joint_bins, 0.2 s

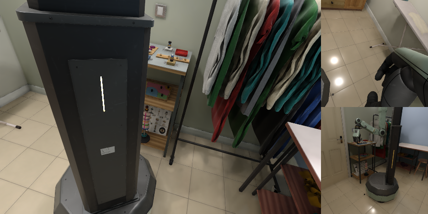R joints -21 -8 126 21 -107 -56, 345 167 913, -3 -26 -97, 8 96 -26, 17, tips 22 31 129, 23 82 131, 8 52 89, -13 48 80. Torso joints 733. Base. Camera -570 30 1209, 71 -37 -60, -38 -92 13

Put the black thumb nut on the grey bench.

128 128 128 128 128 128 37 128 128 128 128 128 128 128 128 128 128 128 128 128 128 128 146
